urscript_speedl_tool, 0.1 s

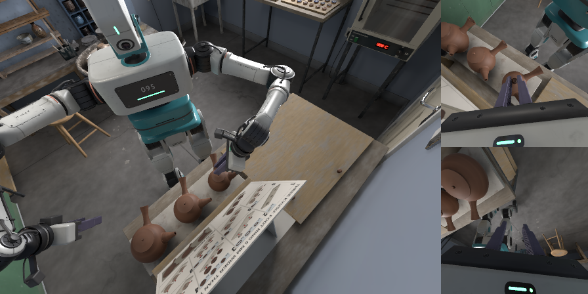R -487 640 147, -3 90 43, -100 0 -8, 45. L -68 672 336, -49 87 3, 6 -1 100, 16. Base. Camera 836, -7 84 54, 100 9 0

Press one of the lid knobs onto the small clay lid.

speedl(in_tool([0.000, 0.000, 0.000, 0.00, 0.00, 0.00]), a=5) # right
rq_move(165) # right
speedl(in_tool([0.001, -0.007, 0.007, 0.00, 0.00, 0.00]), a=5) # left
rq_move(255) # left
set_base([0.000, 0.000, 0.00])
